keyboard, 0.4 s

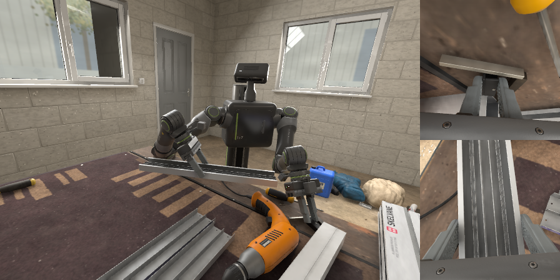R -11 314 652, 56 82 -10, -19 0 -98, 76. L 344 414 522, 16 82 -55, 96 0 28, 20. Camera 1236, 1 29 96, 100 -4 0

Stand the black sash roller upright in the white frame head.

R> x10 L> r6 w1 x20
